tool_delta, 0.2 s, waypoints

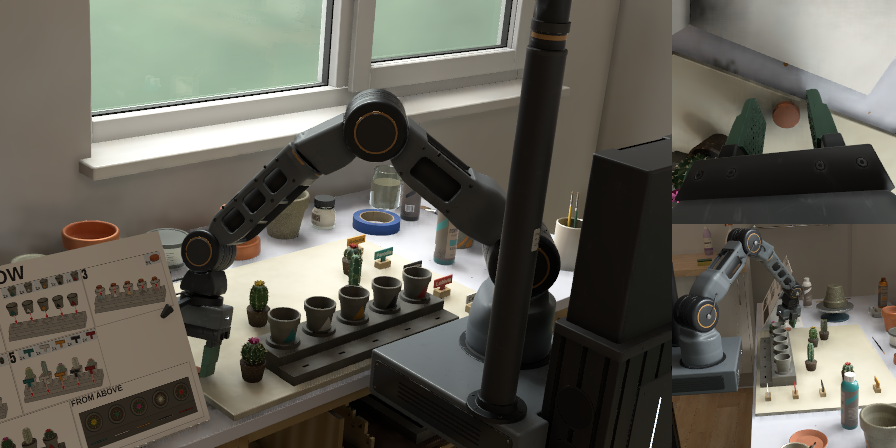R -179 811 1464, -9 95 -29, -95 0 31, 46. Base. Camera 846, 2 35 94, 100 -7 0

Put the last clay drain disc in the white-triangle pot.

R500500500499500501460 B500500500
